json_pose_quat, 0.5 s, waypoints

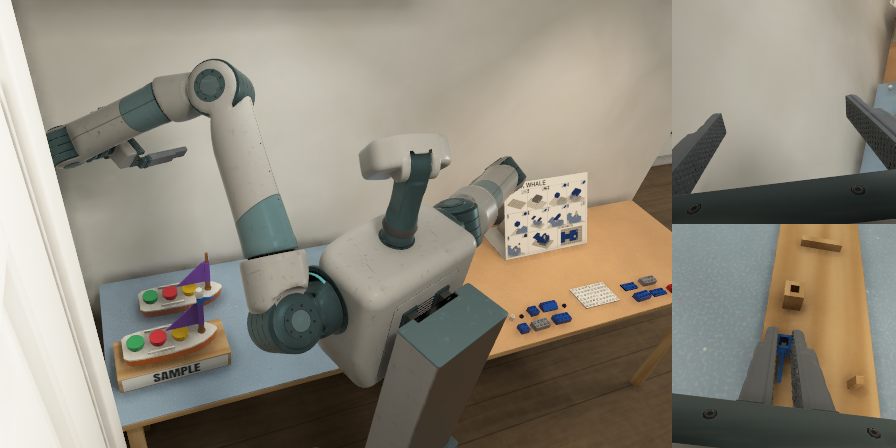R 428 -430 31, 25 70 -67, 94 -33 0, 14. L 668 159 640, 31 -91 -28, -90 -18 -41, 128. Camera -400 641 1317, 54 -56 -63, -65 -75 11
{"right": {"position": [0.428, -0.430, 0.031], "rotation": [0.234, -0.746, -0.527, -0.332], "gripper": 0.014}, "left": {"position": [0.668, 0.159, 0.640], "rotation": [0.237, 0.531, -0.597, 0.553], "gripper": 0.128}}

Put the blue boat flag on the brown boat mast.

{"right": {"position": [0.429, -0.428, 0.060], "rotation": [0.233, -0.747, -0.527, -0.332], "gripper": 0.007}}
